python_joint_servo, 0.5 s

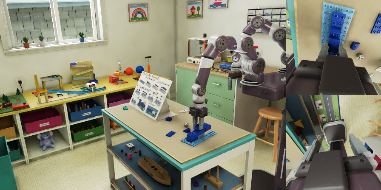R joints -30 27 20 114 0 20 31, 349 -21 165, 0 0 -100, 0 -100 0, 94. L joints 78 34 37 91 0 18 21, 137 546 84, 0 0 -100, 99 16 0, 31. Torso joints 741. Base. Camera -860 1507 731, 82 -49 -31, -53 -85 -5
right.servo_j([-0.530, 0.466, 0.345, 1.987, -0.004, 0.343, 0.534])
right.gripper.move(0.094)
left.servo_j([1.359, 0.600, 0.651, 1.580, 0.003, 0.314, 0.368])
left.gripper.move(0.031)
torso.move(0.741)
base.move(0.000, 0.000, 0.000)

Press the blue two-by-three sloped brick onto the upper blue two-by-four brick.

right.servo_j([-0.530, 0.467, 0.345, 1.986, -0.005, 0.344, 0.535])
left.servo_j([1.354, 0.618, 0.663, 1.574, 0.005, 0.290, 0.371])
left.gripper.move(0.000)
